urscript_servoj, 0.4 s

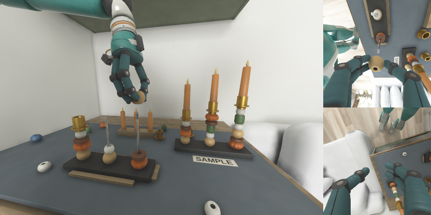R joints 126 56 -78 110 -64 91 150, 391 -70 294, 1 -1 -100, -36 93 -1, 34, tips 0 -26 146, 12 25 147, -12 25 147. L joints 78 115 -53 133 -56 73 62, 314 300 227, 2 -28 -96, 92 38 -9, 28, tips 0 23 145, 12 -22 147, -12 -22 146. Torso joints 451. Base. Head 46 11. Camera 171 67 249, 68 70 -19, 72 -70 0
servoj([2.1909, 0.9800, -1.3595, 1.9165, -1.1112, 1.5900, 2.6185]) # right
rq_move(186) # right
set_thumb([0.000, -0.026, 0.146]) # right
set_index([0.012, 0.025, 0.147]) # right
set_middle([-0.012, 0.025, 0.147]) # right
servoj([1.3672, 2.0109, -0.9243, 2.3227, -0.9765, 1.2737, 1.0806]) # left
rq_move(199) # left
set_thumb([0.000, 0.023, 0.145]) # left
set_index([0.012, -0.022, 0.147]) # left
set_middle([-0.012, -0.022, 0.146]) # left
set_torso([0.451])
set_base([0.000, 0.000, 0.0000])
set_head([0.8002, 0.1931])

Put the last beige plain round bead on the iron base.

set_thumb([0.000, -0.026, 0.145]) # right
set_middle([-0.012, 0.025, 0.146]) # right
servoj([1.3098, 2.0208, -0.9716, 2.3442, -1.0289, 1.1924, 1.0488]) # left
rq_move(229) # left
set_thumb([0.000, 0.016, 0.143]) # left
set_index([0.012, -0.018, 0.146]) # left
set_middle([-0.012, -0.015, 0.144]) # left
set_base([0.000, 0.000, -0.0003])
